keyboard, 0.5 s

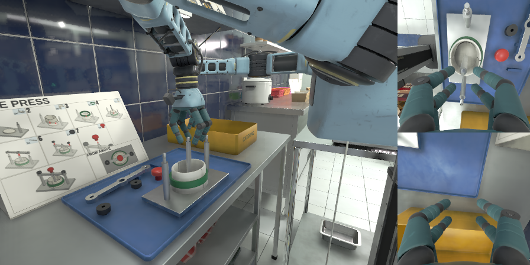R -62 185 840, 0 100 0, -89 0 46, 45, tips 19 -31 131, 19 31 131, -19 31 131, -19 -31 131. L -24 160 554, 5 100 -4, -84 7 54, 31, tips 18 24 131, 19 -23 131, -19 -22 131, -19 22 131. Base. Camera 310, -1 25 97, 100 2 0

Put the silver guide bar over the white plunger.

L> a87 f12 s13 i2 e1 x3
